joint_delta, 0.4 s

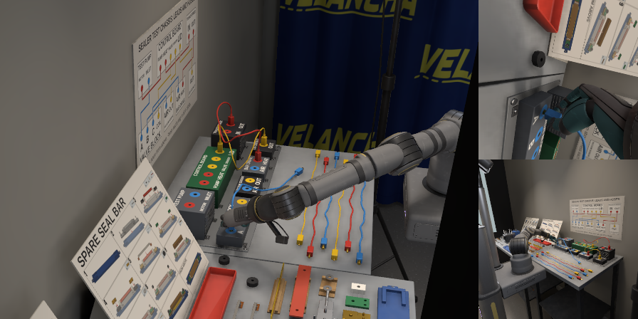R joints -57 81 -42 34 -18 56 23, 605 302 57, 24 -74 -63, 94 34 -4, 3, tips 12 29 104, 13 51 105, 6 38 53. Torso joints 575. Base. Camera 341 1757 969, 15 -88 -44, -98 -19 3

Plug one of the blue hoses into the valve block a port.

R492503499522500486512497t506533483i508466479m500500500 B500500500
